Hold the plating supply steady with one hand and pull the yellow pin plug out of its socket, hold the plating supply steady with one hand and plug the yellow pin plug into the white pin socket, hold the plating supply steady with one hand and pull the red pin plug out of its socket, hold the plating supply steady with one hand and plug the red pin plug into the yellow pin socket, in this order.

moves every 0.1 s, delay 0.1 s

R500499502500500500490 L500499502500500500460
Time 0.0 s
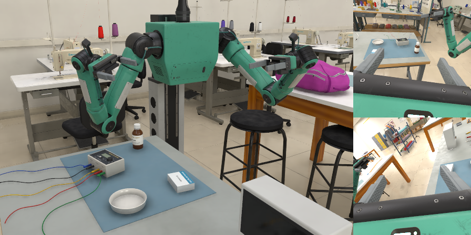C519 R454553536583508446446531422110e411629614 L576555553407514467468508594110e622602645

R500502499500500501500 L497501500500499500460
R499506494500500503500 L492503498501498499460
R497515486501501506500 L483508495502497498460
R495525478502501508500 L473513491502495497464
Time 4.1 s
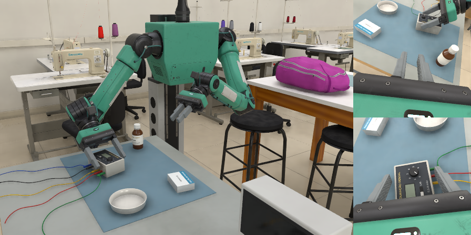C519 R448618480555564447430501429088e401617595 L498597522443550435425500566022e579609626

hold
R500499501500500500460
R500499501500500500460
R500499502499500500460
R500499502499500500490
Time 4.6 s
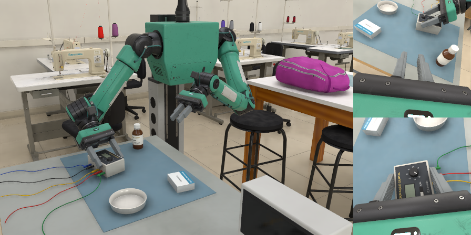C519 R448618480555564447430501429070e401617595 L498597522443550435425500566022e579609626

R500499502500500500490
R500499501500500500490
hold
hold
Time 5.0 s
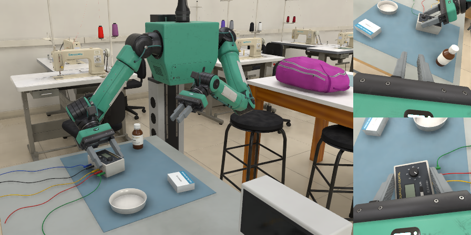C519 R448618480555564447430501429070e401617595 L498597522443550435425500566022e579609626

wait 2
R501495502
R502492502
R509488505499498500500
R519488508500496500500
R530490513500494500500
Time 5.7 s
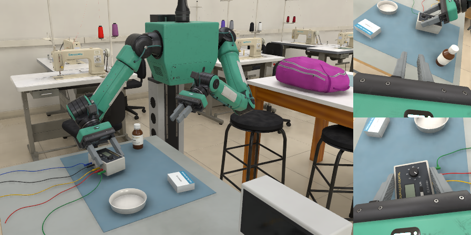C519 R450616481556564447431500428070e401617595 L498597522443550435425500566022e579609626

R538494516500492500500
R542496517500491500500e511505494
R544497517500490500500e513506493
R544498518500490500500e513505493
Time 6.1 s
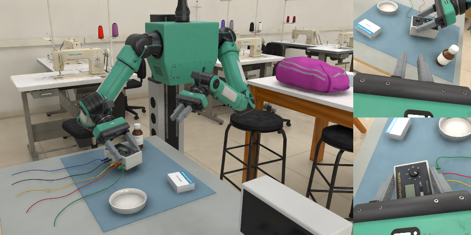C519 R462614486560564452437500422070e403617593 L498597522443550435425500566022e579609626

R542498518500491500500
R536500515500492500500
R529503513499494500500
R518506508499496500500
